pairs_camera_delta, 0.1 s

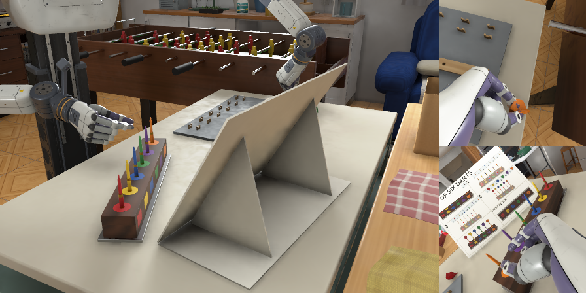R -219 -54 994, 94 18 28, 19 39 -90, 7, tips 15 31 124, 15 63 126, 7 43 74, -10 40 66, -22 39 59. L 258 -213 1492, 35 48 80, 89 -43 -14, 0, tips 15 -36 124, 17 -54 126, 6 -43 67, -10 -41 59, -21 -41 53. Base. Camera 448, 0 -92 -40

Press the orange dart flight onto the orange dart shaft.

R: grip=+1 thumb thumb_x=+0 thumb_y=+0 thumb_z=+0 index index_x=+0 index_y=+0 index_z=+0 middle middle_x=+0 middle_y=+0 middle_z=+0 ring ring_x=+0 ring_y=+0 ring_z=+0 little little_x=+0 little_y=+0 little_z=+0 | L: position x=-2 y=+1 z=-2 rotation rx=-0.2 ry=+0.2 rz=+0.2 thumb thumb_x=+1 thumb_y=-7 thumb_z=-2 index index_x=+1 index_y=+7 index_z=-2 middle middle_x=+0 middle_y=+0 middle_z=-1 ring ring_x=+0 ring_y=+0 ring_z=+1 little little_x=+0 little_y=+0 little_z=+0 | base forward=+0 left=+0 turn_left=+0.0
